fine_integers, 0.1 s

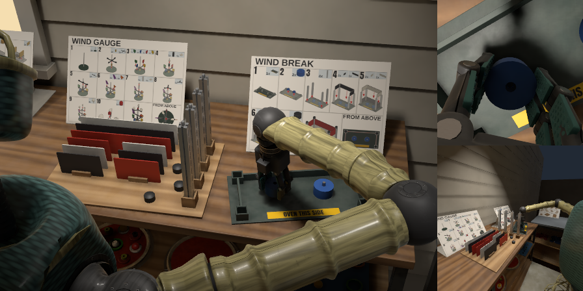R 727 -220 45, 13 -4 -99, -25 -97 0, 52. Base. Camera -322 -611 1040, 70 38 -61, 45 -89 -3
72668,-21960,4530,30899,-3995,2100,5198,0,0,0

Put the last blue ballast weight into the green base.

72603,-21896,3390,30903,-3993,2133,4246,7,0,-1
